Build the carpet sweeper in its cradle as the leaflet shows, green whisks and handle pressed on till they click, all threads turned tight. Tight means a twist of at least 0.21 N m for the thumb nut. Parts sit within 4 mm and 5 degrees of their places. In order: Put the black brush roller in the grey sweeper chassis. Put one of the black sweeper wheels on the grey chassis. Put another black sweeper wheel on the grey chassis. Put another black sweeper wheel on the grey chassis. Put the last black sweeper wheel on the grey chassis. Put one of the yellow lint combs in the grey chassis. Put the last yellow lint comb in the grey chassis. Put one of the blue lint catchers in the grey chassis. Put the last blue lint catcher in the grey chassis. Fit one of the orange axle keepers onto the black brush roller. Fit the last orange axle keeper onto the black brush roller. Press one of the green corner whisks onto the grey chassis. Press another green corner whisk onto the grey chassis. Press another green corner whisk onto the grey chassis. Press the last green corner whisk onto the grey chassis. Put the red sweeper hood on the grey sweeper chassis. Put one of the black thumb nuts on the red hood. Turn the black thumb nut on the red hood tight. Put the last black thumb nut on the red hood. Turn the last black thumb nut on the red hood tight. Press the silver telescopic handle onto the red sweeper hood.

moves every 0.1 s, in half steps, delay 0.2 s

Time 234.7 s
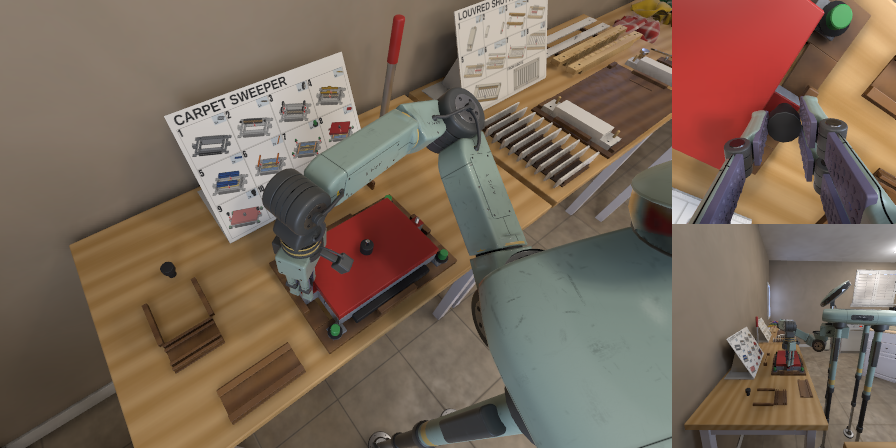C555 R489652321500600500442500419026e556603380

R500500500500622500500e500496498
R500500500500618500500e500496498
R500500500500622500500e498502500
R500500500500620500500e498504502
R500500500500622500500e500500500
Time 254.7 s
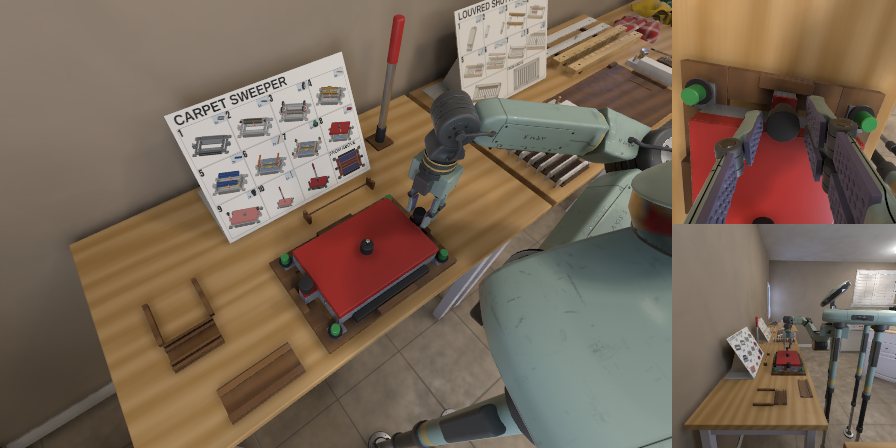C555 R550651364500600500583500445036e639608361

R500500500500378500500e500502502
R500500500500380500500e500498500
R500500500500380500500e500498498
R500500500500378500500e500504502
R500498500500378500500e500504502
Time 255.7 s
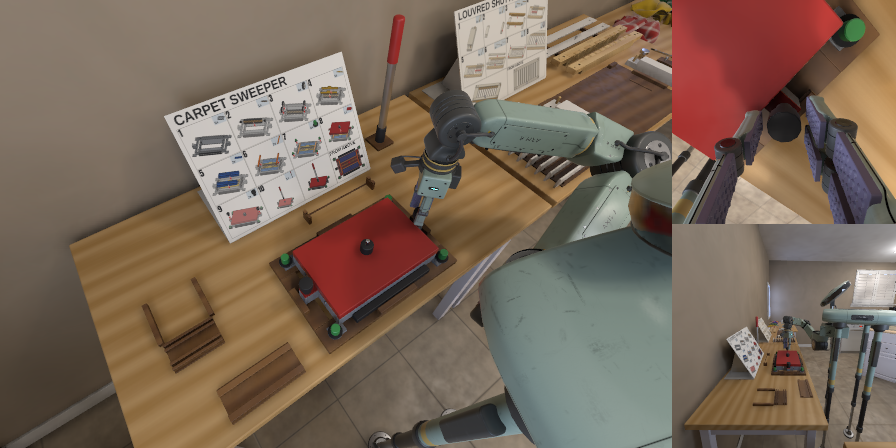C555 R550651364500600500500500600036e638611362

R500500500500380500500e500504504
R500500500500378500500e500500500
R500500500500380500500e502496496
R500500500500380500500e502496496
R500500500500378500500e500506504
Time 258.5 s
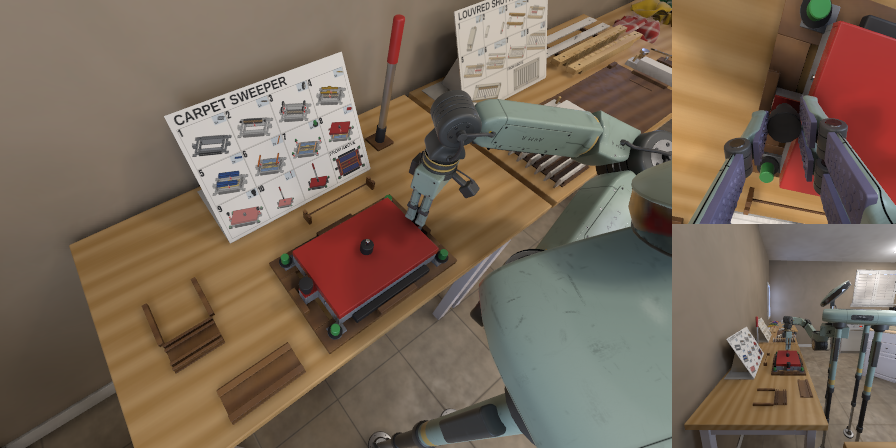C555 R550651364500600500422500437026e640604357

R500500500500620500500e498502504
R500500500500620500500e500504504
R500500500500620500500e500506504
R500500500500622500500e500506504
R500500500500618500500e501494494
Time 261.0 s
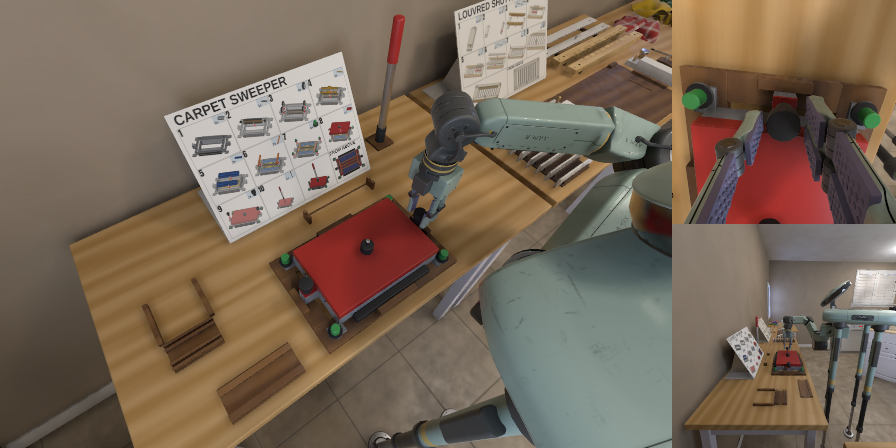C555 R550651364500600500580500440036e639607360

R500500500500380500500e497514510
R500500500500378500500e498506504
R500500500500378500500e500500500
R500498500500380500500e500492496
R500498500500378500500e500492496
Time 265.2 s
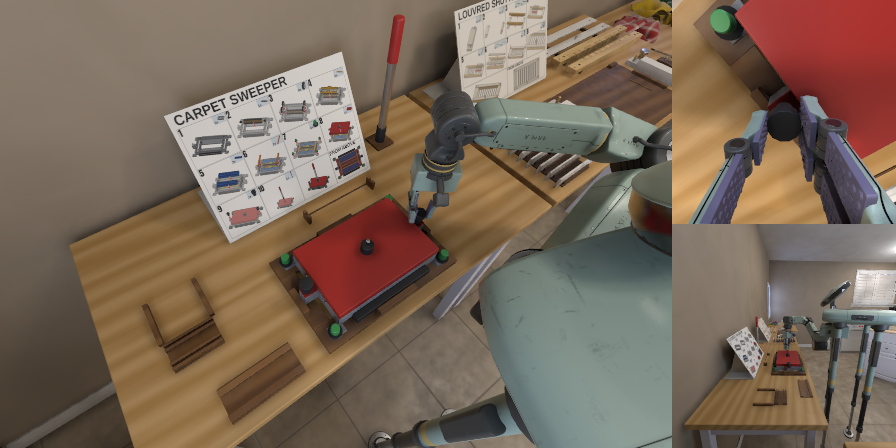C555 R551651364500600500403500525026e640602356

R498500500500620500500e500504504
R498500500500620500500e499506506
R498500500500618500500e500504504
R500500500500618500500e500500500
R500500500500622500500e500500500
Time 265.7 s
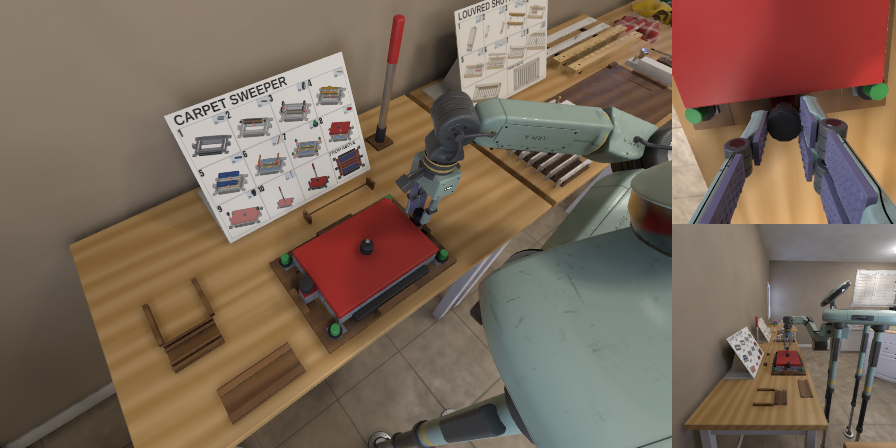C555 R550651364500600500473500596026e640602356

R500500500500622500500e500500500
R500500500500620500500e500502502
R500500500500620500500e500498498
R500500502500620500500e500498498
R500500502500622500500e500498498
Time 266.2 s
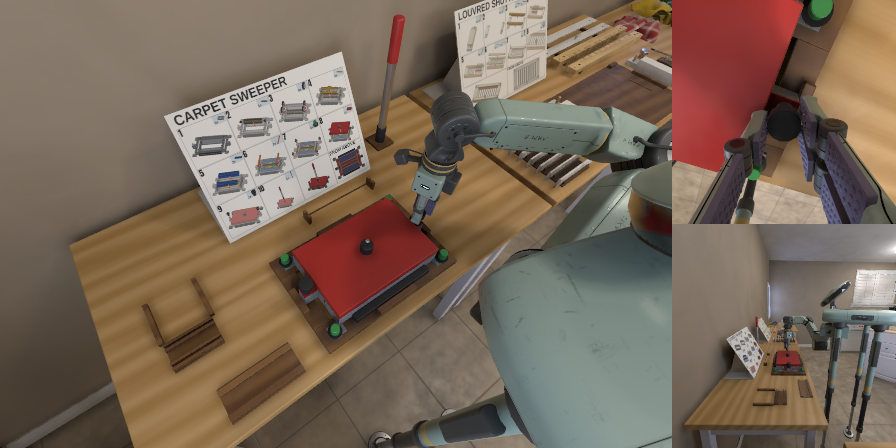C555 R550651364500600500572500570026e640602356

R500500502500620500500e500500500
R502500500500620500500e502502500
R502500500500620500500e502502500
R502500500500620500500e502504502
R500500502500620500500e500498498
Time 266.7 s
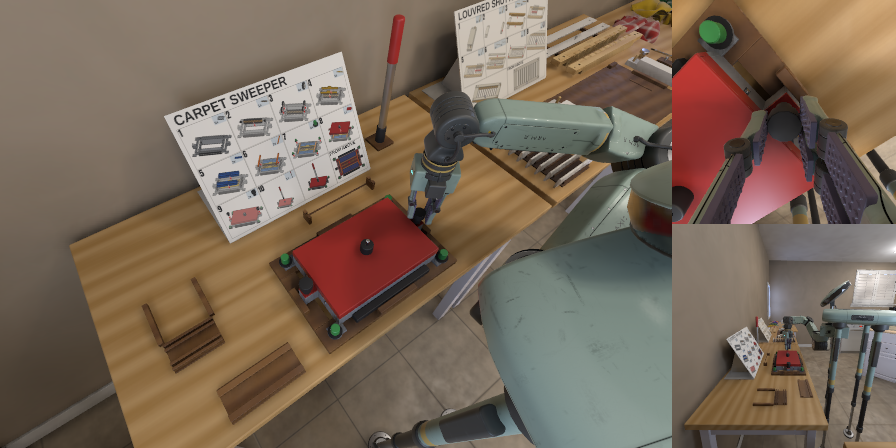C555 R550651364500600500595500470026e640602356

R500500500500602500510e501494494
R500500500500528500500
R502500500500438500500e494552538
R500500502500388500500
R500500500500380500500e491546533
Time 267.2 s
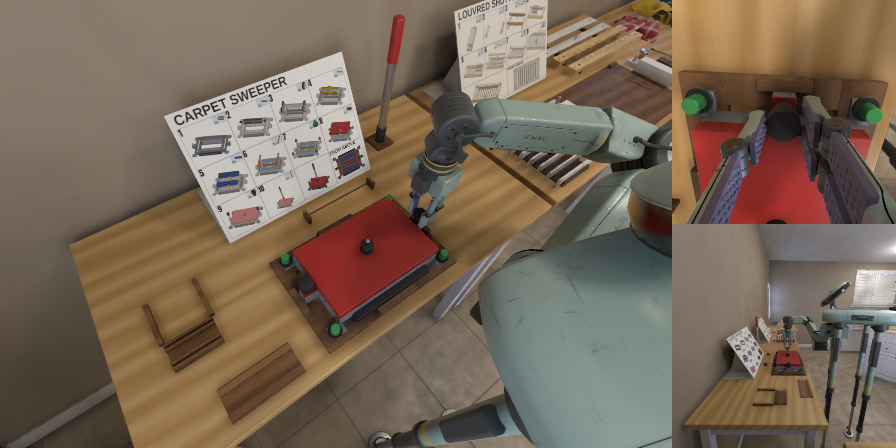C555 R550651364500600500574500433036e639606359

R500500500502380500500e497512508
R500500498502380500500e501492494
R500500500500380500500e498498500
R500500500500378498500e498502504
R500500500500380500500e498502502
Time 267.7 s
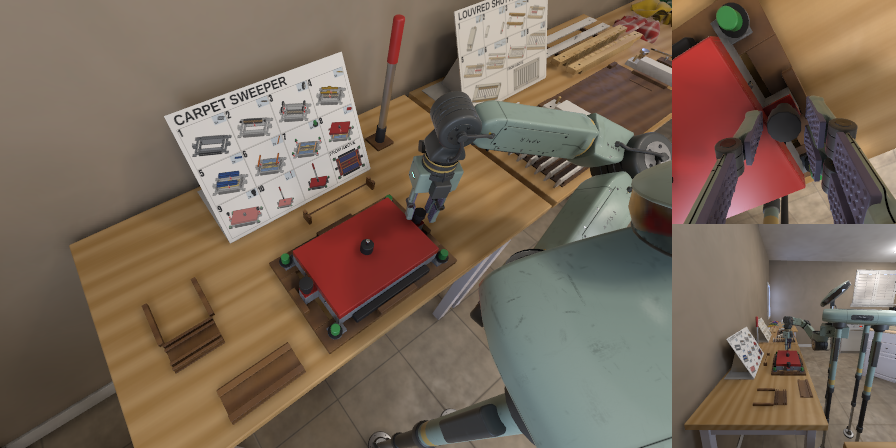C555 R550651364500600500594500533036e638611362

R500500500500378500500e500498498
R500500500500380500500e500494496
R500500500500380500500e500500500
R500500500500378500500e500500500
R500500500500378500500e500500500
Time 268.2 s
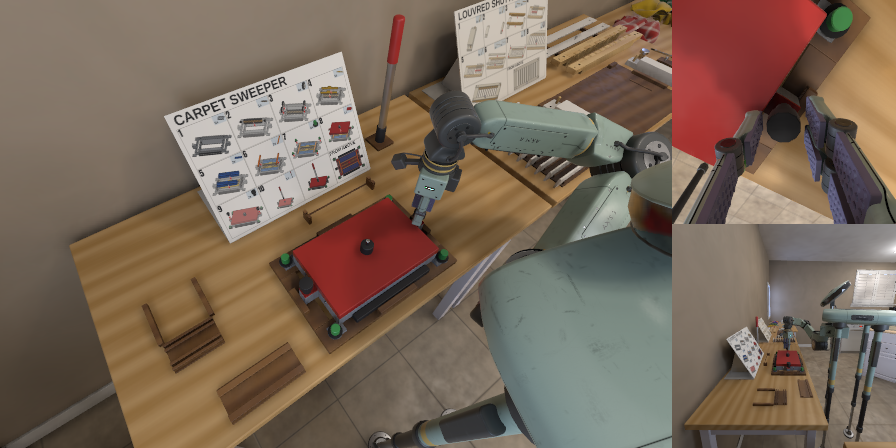C555 R550651364500600500517500599036e638611363

R500500500500382500500e500500500
R500500500500380500500e500500500
R500500500500380500500e500500500
R500500500500378500500e500500500
R500500500500378500500e500498498
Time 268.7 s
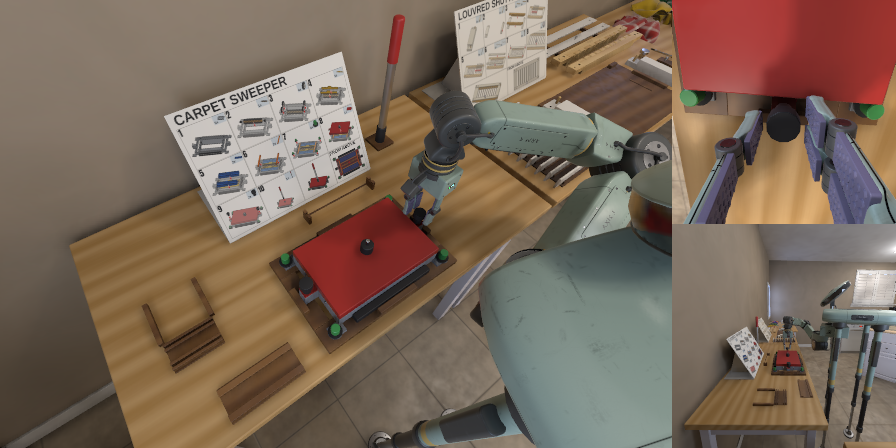C555 R550651364500600500421500562036e638612363

R500500500500378500500e500496498
R500500500502380500500e500504502
R500500500502380500500e500504502
R500500500500380500500e500500500
R500500500500380498500e495514512
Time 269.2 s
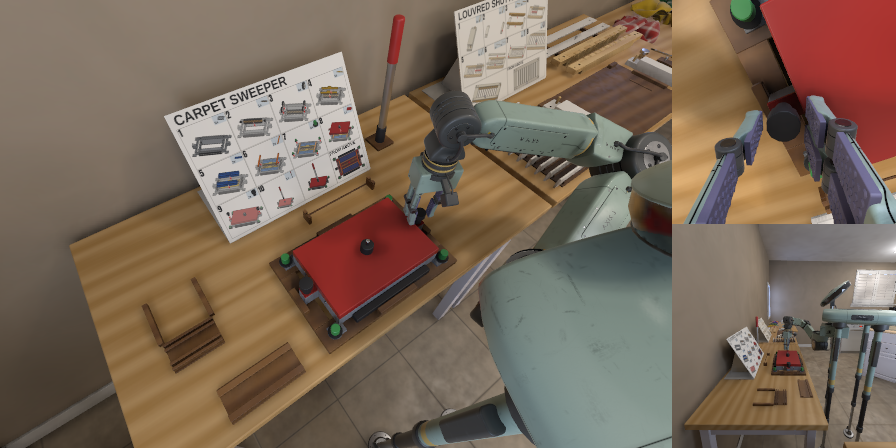C555 R550651364500600500408500460036e638612363

R500500500500378498500e494520516
R500502500500388500485e490526517
R500500500500426500500
hold
hold
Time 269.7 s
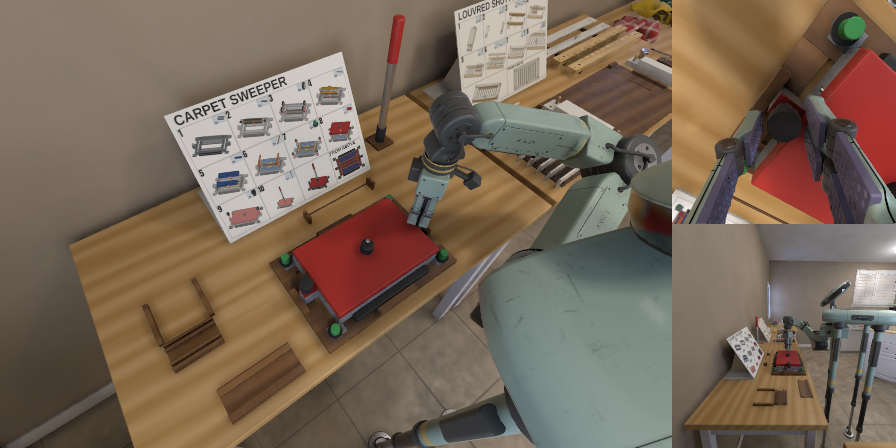C555 R550651364500600500478500402033e637617366

hold
R500500500500500500500
R500500500500500500493
hold
hold
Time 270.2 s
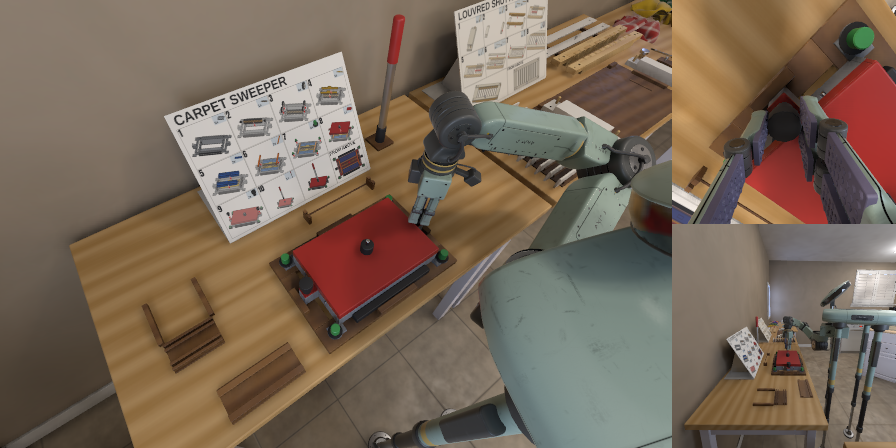C555 R550651364500600500481500402026e637617366

hold
R500500500500548500500
R500500500500596500500e516436457
R500500500500620500500
R500500500500620500500
R500500500500620500500e505458470
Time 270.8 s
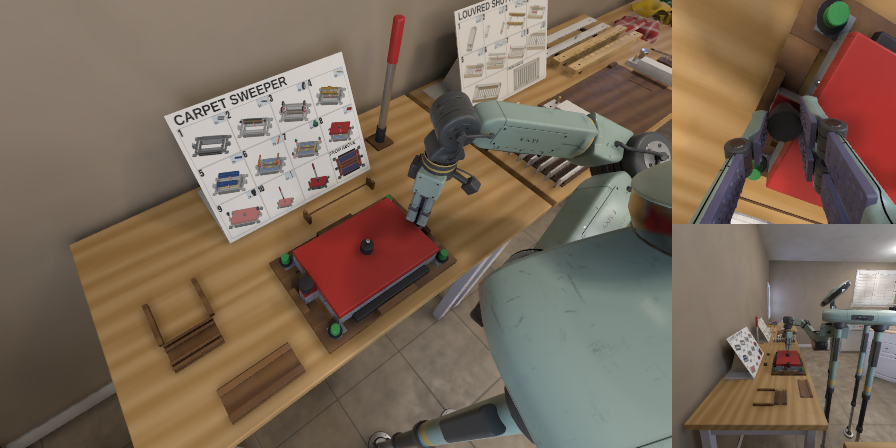C555 R550651364500600500433500426026e639607360

R500500500500620500500e501488492
R500500500500622500500e500504504
R500500500500622500500e500506504
R500500500500620500500e500506504
R498500500500622500500e500504504
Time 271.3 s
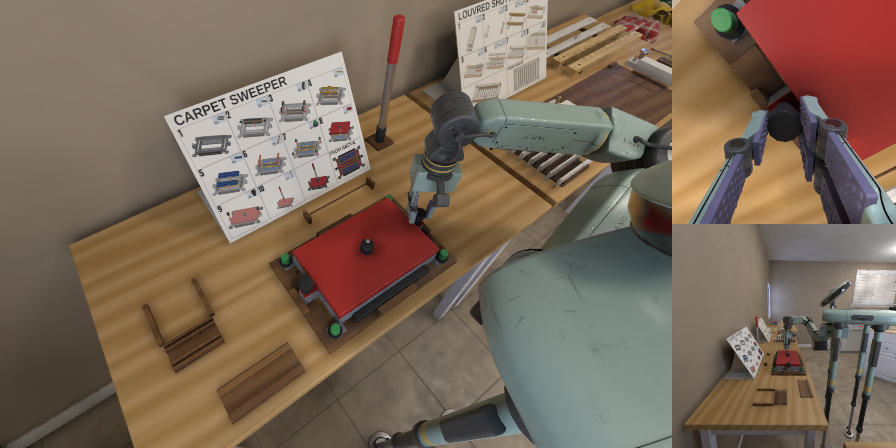C555 R550652364500600500403500523026e640602356

R498500500500620500500e500502504
R498500500500622500500e500492496
R500500500500620500500e503492492
R500500500500620500500e502498496
R500500500500622500500e502504502
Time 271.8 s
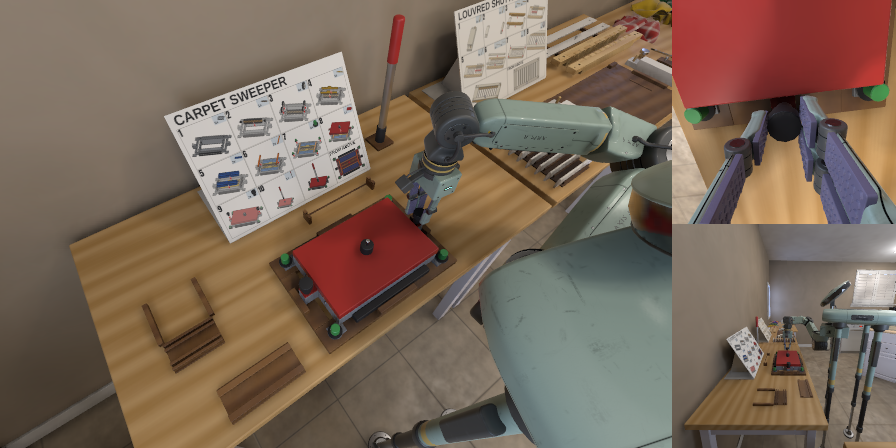C555 R550652364500600500473500596026e640602356

R500500500500620500500e502504502
R500500500502620500500e500502502
R500500500502620500500e500500500
R500500500500622500500e500498498
R500500500500620500500e500498498
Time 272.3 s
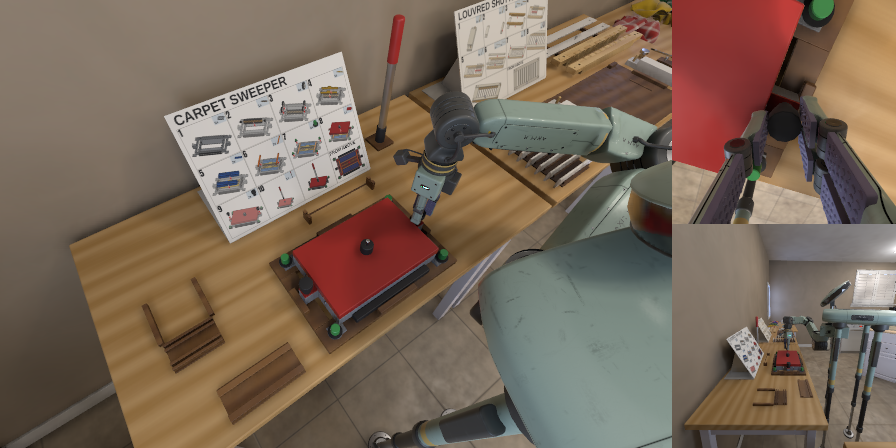C555 R550652364500600500573500569026e640603356

R500500500500620500500e500502502
R500500500500624500500e500504504
R502500500500624500500e500498498
R502500500500620500500e501494494
R502500500500622500500e501488490
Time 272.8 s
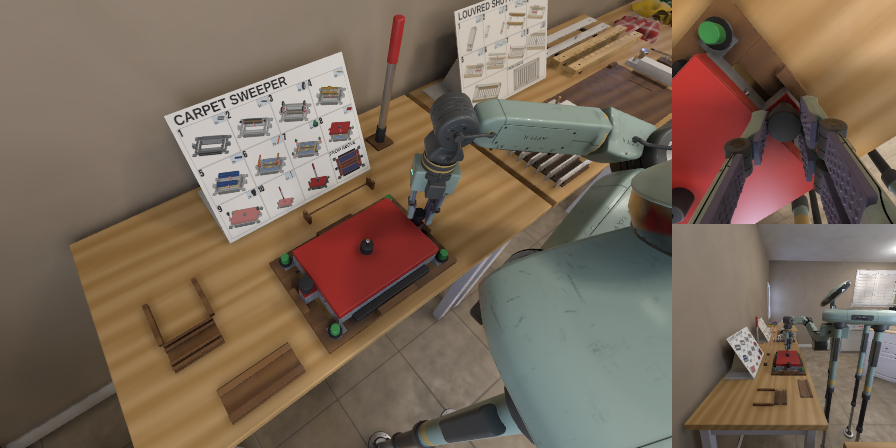C555 R550652364500600500595500469026e640602356

R500500500500606500510e501488490
R500500500500526500500e499516512
R500500500500440500500
R500500502500390500500e489574553
R500500500500380500500e488552537
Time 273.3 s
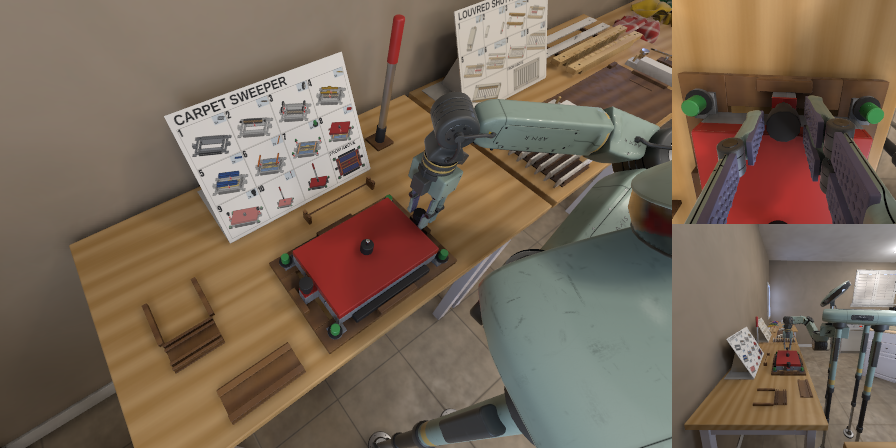C555 R550652364500600500573500432036e639605358

R500500500500378500500e495518514
R500500498500378498500e500492498
R500500500500380500500e500494496
R500500500500378500500e502506502
R500500500500380500500e500506504
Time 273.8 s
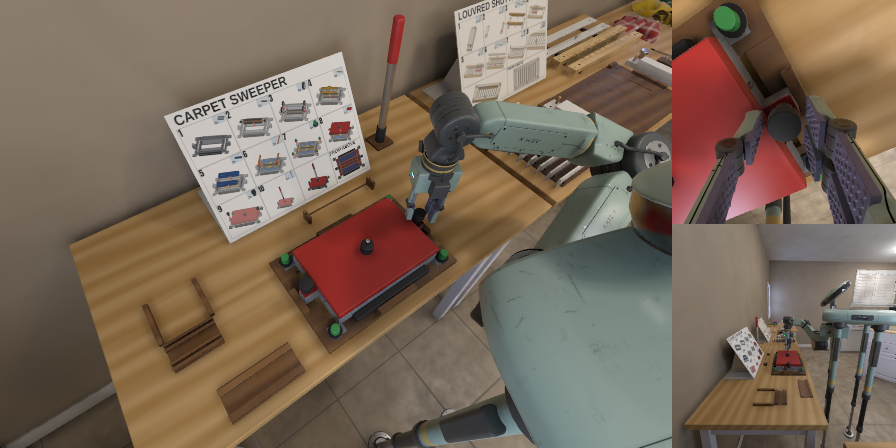C555 R550652364500600500595500531036e638611362

R500500500500382500500e500500500
R500500500500380500500e502494496
R500500500500378500500e503492494
R500500500500380500500e502504502
R500500500500382500500e500508504
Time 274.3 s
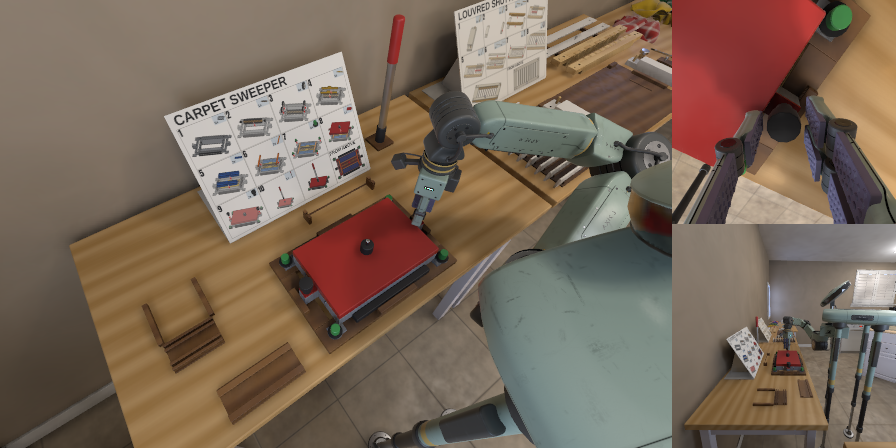C555 R550652364500600500518500598036e638611362

R500500500500378500500e500502502
R500500500500380500500e502494496
R500500500500380500500e503492494
R500500500500380500500e500504502
R500500500500380500500e500506504
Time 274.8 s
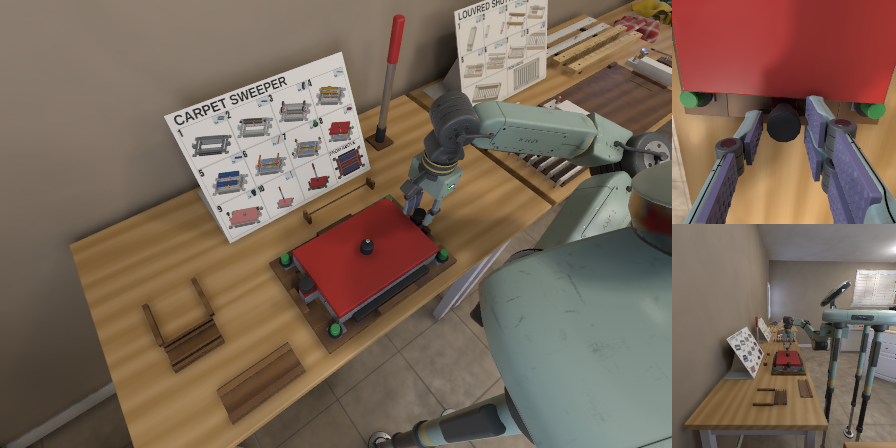C555 R550652364500600500423500563036e638611362

R500500500500376500500e500502502
R500500500500376500500e500496498
R500500500500380500500e500500500
R500500500500378500500e500500500
R500500500500378500500e497510508
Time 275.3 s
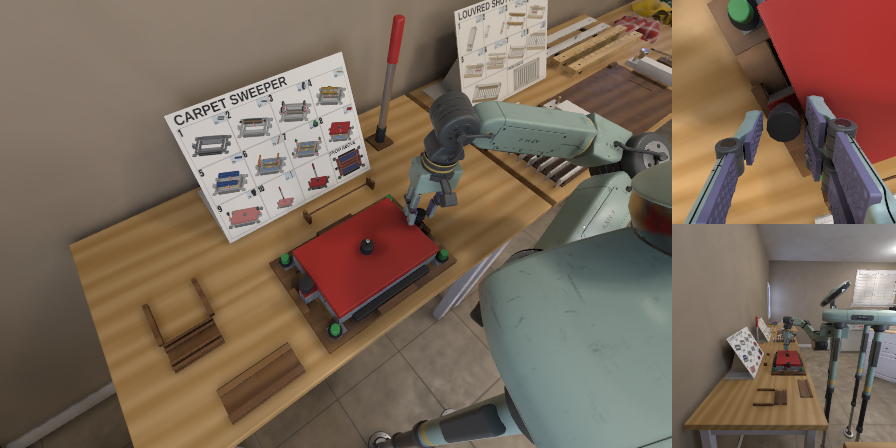C555 R550652364500600500407500463036e638612363

R500500500500378500500e490538525
R500500500500386500485
R500502502502428500500
R500502500500472500500
hold
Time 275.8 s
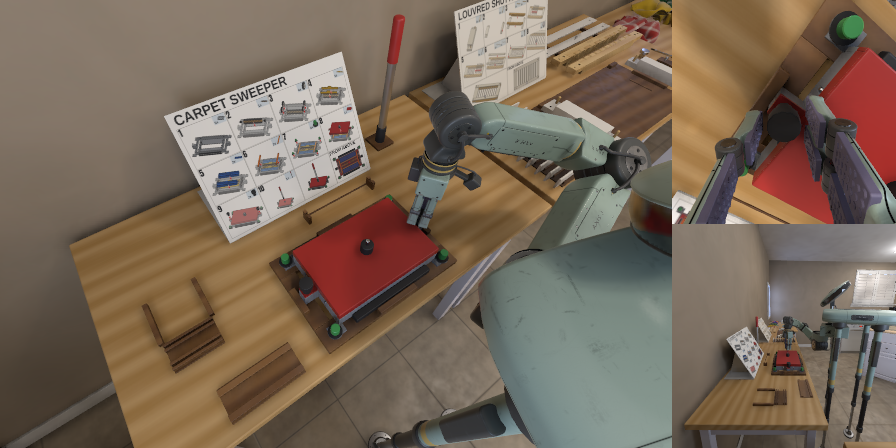C555 R550652364500600500476500403032e636621368

hold
hold
R500500500500500500493
hold
hold
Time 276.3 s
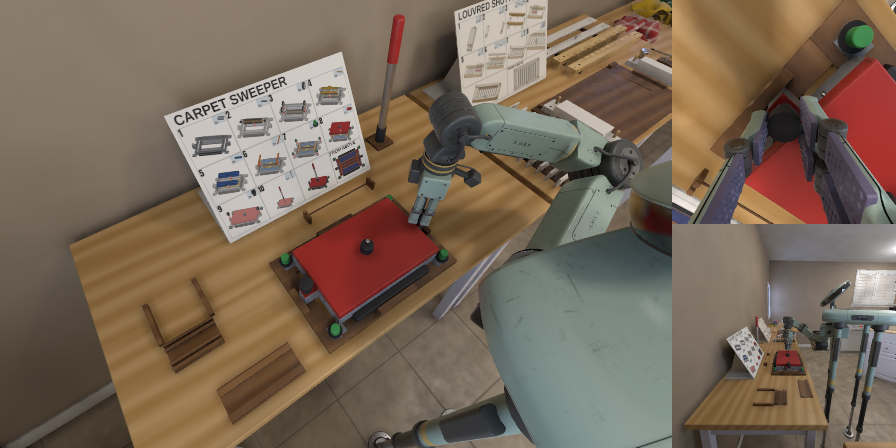C555 R550652364500600500479500402026e635621369

hold
R500498500500548500500e512464479
R500498500500594500500
R500498498500618500500
R500498498500620500500e515422447
R500498500500618500500e508434455
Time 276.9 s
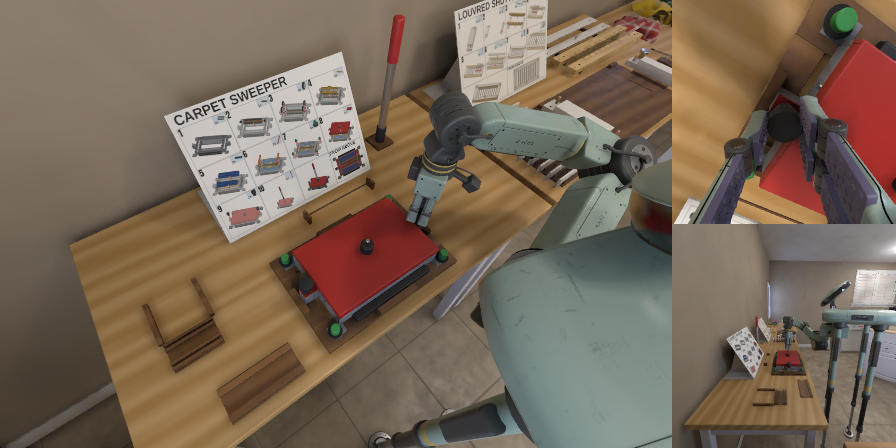C555 R550652364500600500440500420026e638612363

R500498500500620500500e503464474
R500498500500618500500e499484490
R500498500500620500500e498492496
R500498500500618500500e500500500
R500498500500622500500e498502502
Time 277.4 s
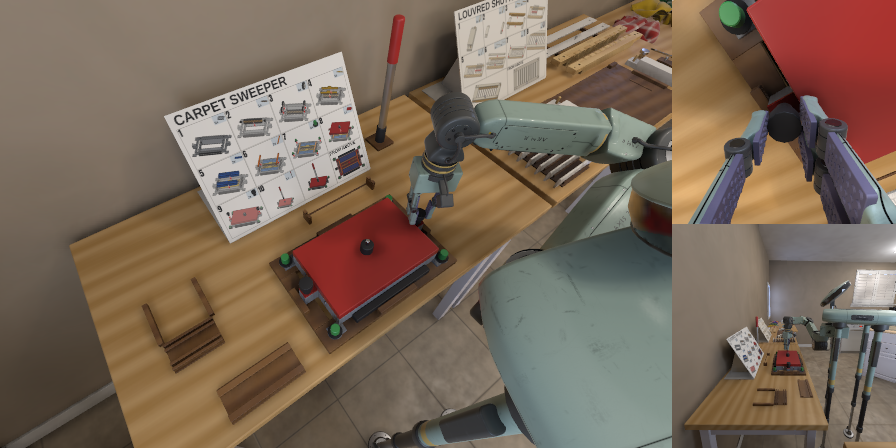C555 R550652364500600500401500512026e640602356

R500498500500622500500e500502502
R500498500500622500500e500500502
R500498500500620500500e500500500
R500498500500618500500e500498498
R500498500500620500500e500498498
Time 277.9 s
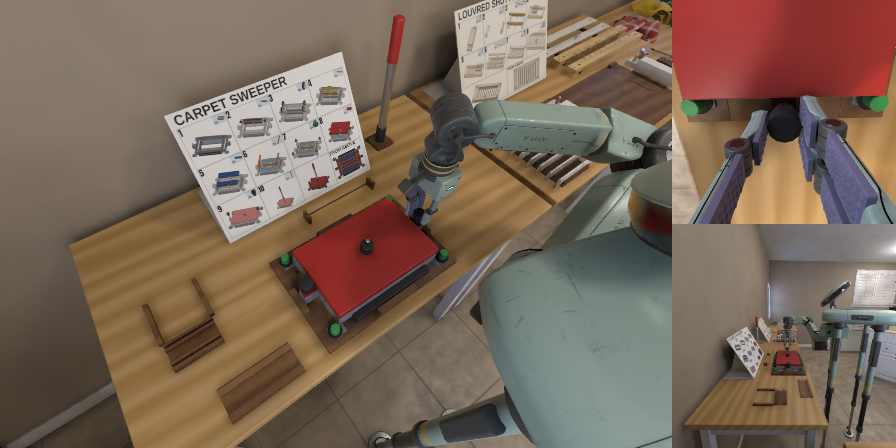C555 R550652364500600500464500593026e640603356

R500498500500622500500e500498500
R500498500500622500500e500498500
R500498500500620500500e502500500
R500498500500618500500e502502500
R500498500500620500500e502502500
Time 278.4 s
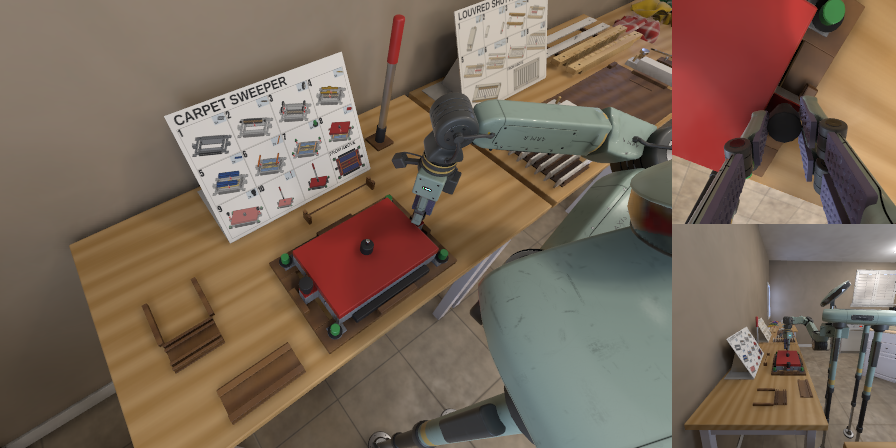C555 R550652364500600500564500577026e640602356

R500498500500622500500e502502500
R500498500500620500500e502498498
R500498500500622500500e502498498
R500498500500620500500e502498498
R500498500500620500500e503494494
